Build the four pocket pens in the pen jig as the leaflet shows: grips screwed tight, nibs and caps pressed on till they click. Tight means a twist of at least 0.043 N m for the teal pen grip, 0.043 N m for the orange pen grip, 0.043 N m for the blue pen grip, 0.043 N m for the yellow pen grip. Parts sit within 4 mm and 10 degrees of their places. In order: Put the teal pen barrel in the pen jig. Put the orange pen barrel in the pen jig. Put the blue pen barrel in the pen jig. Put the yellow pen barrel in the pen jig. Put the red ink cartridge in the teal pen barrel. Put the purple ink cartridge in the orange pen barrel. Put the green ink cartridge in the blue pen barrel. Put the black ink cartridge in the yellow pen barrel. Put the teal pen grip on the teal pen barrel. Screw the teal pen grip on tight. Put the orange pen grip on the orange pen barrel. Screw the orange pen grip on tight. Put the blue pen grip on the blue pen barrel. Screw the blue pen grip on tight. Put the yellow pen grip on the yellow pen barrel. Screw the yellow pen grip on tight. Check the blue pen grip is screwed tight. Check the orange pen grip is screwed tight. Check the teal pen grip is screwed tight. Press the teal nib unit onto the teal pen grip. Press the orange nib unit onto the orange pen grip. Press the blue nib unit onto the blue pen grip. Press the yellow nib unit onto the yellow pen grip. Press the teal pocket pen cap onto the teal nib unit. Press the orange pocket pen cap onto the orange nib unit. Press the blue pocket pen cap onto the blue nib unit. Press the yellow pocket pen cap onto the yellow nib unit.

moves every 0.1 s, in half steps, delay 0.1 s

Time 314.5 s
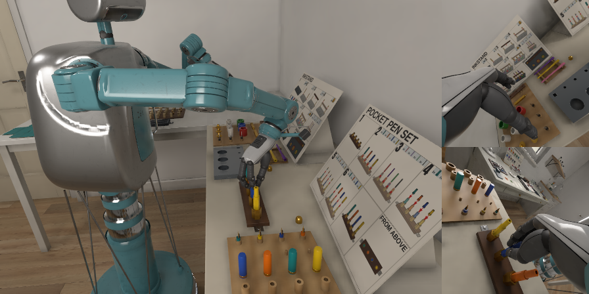C524 R514603417494600495418492443005t516537624i523553624m506561625e488531395 L494566532500600500400500497096t515512623i521394624m504394625e449562585

R497500501500546500500t500516494i499495498
R497500501500572500500t501518493i499494498m500488495
R497500501500588500500t502521492m499486494
R497500501503594499500
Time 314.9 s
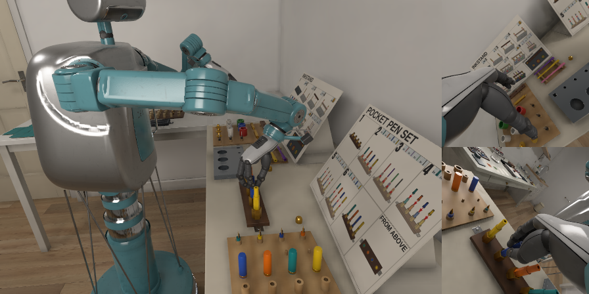C524 R514603416493600497402492479003t515538624i523550623m507562626e486534390 L494566532500600500400500497096t515512623i521394624m504394625e449562585

R497500501503592499500i499498499m498485493
R498500503502580501500m498483492
R498500503502564501500
R499498506502536501500t505519492i500502501
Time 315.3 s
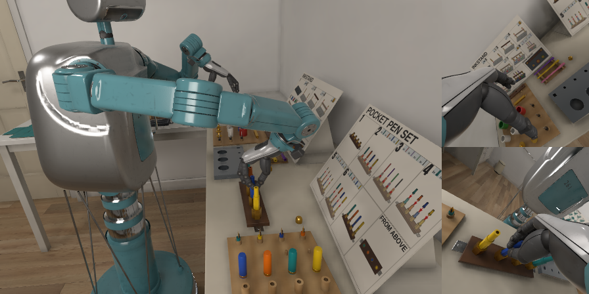C524 R514604416493600503409492540000t514539623i522547621m507563626e482535378 L494566532500600500400500497096t515512623i521394624m504394625e449562585

hold
R500500507500504500500i501505502m498482491
hold
hold
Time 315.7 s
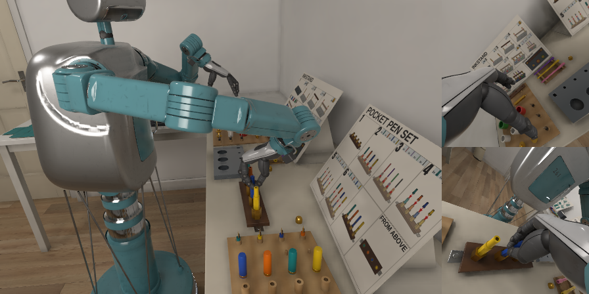C524 R514604415493600503413492549000t514540623i522546621m506563626e481535377 L494566532500600500400500497096t515512623i521394624m504394625e449562585

hold
hold
Ri501505503m501481491
hold
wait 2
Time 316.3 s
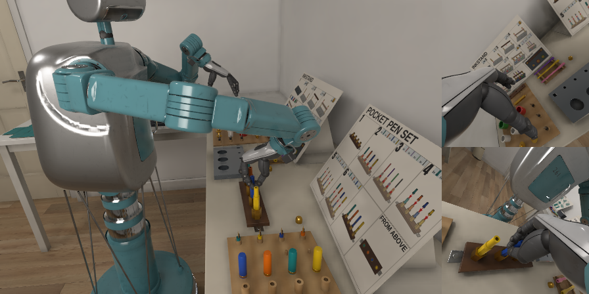C524 R514603415493600503413492549000t514540623i522546622m505563626e481535377 L494566532500600500400500497096t515512623i521394624m504394625e449562585

R500500507t502517493m500480490
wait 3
Rt501509497i501503501m500490495
R500498507t500501500i500501500m500499500
Rt500499500m500501500
Rt500499500i500503501m500501500
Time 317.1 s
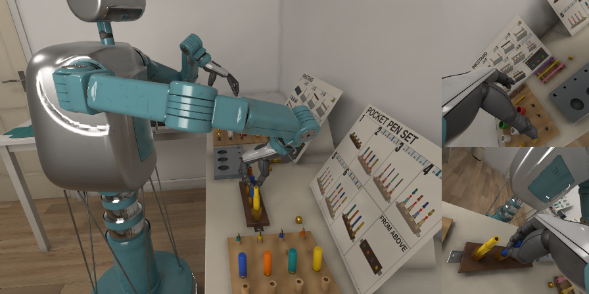C524 R514603416493600503413492549002t514538624i522545621m506565627e481535377 L494566532500600500400500497096t515512623i521394624m504394625e449562585

Rt500499499i501504501m500502499
Rt501498499i501506501m500502499
Rt501492500i501515503m500506499
Rt501492501i502520504m500503500
Ri503525505m501500499
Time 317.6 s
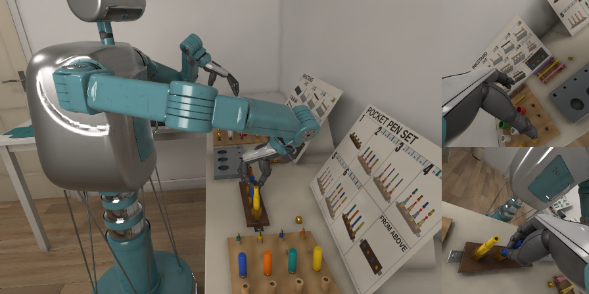C524 R514603415493600503414492550011t514533623i522548620m506569626e481535377 L494566532500600500400500497096t515512623i521394624m504394625e449562585

Ri502528506m501497500
Rt500498501i502527506m501497500
Ri500505501m500498500
Ri500492500
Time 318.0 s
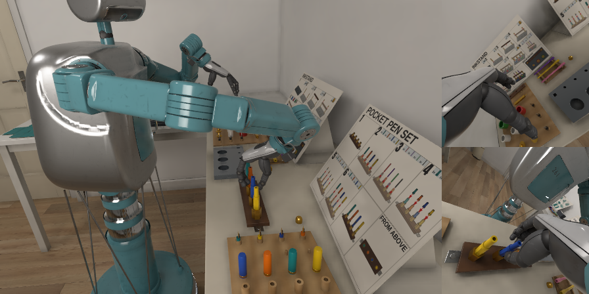C524 R514603417493600504413492550029t515528624i524577626m507567626e481535377 L494566533500600500400500497096t515512623i521394624m504394625e449562585

Ri500489499
hold
hold
hold
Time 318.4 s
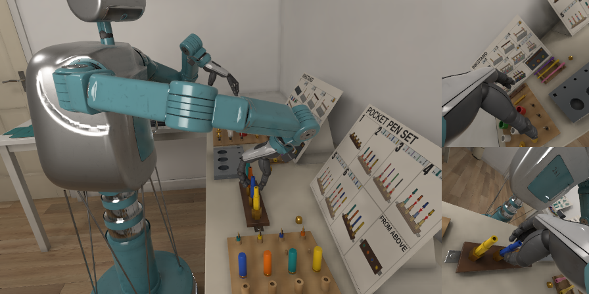C524 R514603416493600504414492550024t515528625i524566625m506566625e481535377 L494566532500600500400500497096t515512623i521394624m504394625e449562585

hold
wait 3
R500492500500484500500
R499484502501468498500
R501474503501464498500
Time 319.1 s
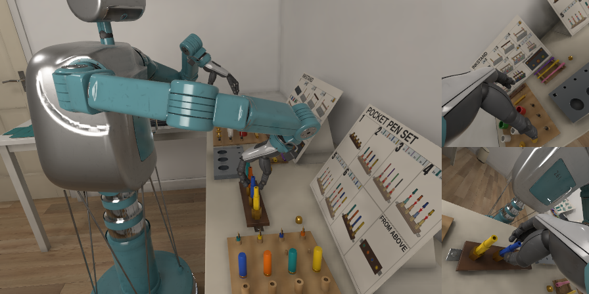C524 R514601417493600503408493539024t515528625i524566625m506566625e482534379 L494566532500600500400500497096t515512623i521394624m504394625e449562585

R500468500500464500500e513476526
R500464500499462502500
R501464503497462501500
R499472509498464499500
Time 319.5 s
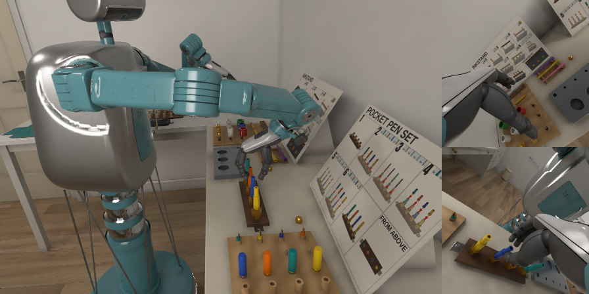C524 R514594417493600501401493512024t515528625i524566625m506566625e485529384 L494566532500600500400500497096t515512623i521394624m504394625e449562585

R498480520500464500500
R498486531500462500500
R498492543500462500500e513486549
R497500545500464500500e513484554
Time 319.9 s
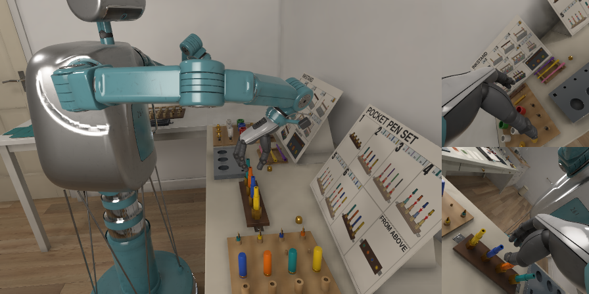C524 R514591423493600499402493484024t515528625i524566625m506566625e487526392 L494566532500600500400500497096t515512623i521394624m504394625e449562585

R498504543500464500500e510490552
R499510534500464500500
R498516524500464500500
R499524513500464500500
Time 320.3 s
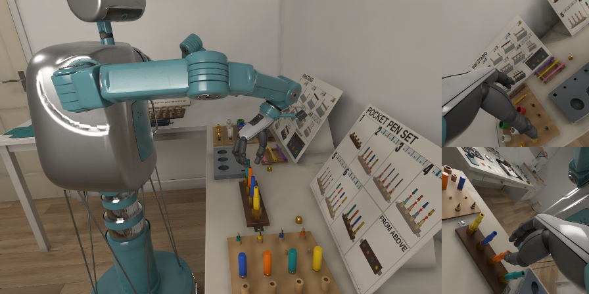C524 R513593430493600497410493458024t515528625i524566625m506566625e489526402 L494566532500600500400500497096t515512623i521394624m504394625e449562585

R500528504500464500500
R499532502498462499500
R500532500498462499500
R499526502500464500500
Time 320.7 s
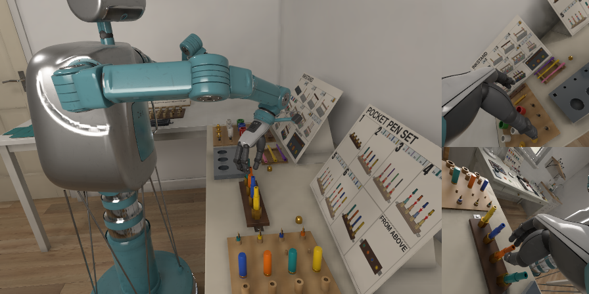C524 R513599431495600494425492434024t515528625i524566625m506566625e489528405 L494566532500600500400500497096t515512623i521394624m504394625e449562585

R499522502500466500500t501504500i500497500m500497500
R500516500500480500500t501506500i500495500m500495500
R500510500500494500500t500506500m500495500
R500506500t500506500i500495500m500495500
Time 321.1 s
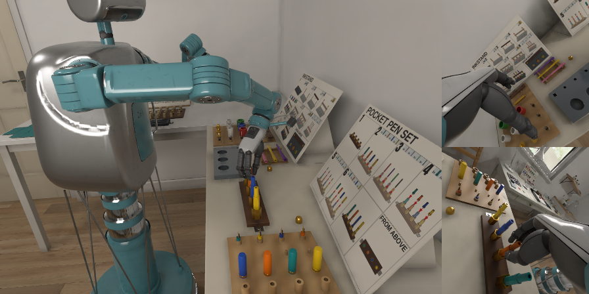C524 R513603431495600494436492423014t515533625i524562625m506562625e489529406 L494566532500600500400500497096t515512623i521394624m504394625e449562585

Rt500506500i500495500m500495500
Rt500502500i500495500m500497500
Rt500500499m500500499
Rt500508497i499498499m500497498
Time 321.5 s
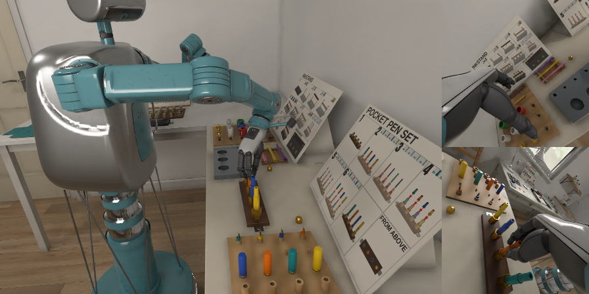C524 R513603431495600494436492423010t515534625i525558626m506560626e489529407 L494566532500600500400500497096t515512623i521394624m504394625e449562585

Rt501514496i499497499m500495498
Rt501515496i499496498m500494498
Rt501512496m499493497
Ri498495498
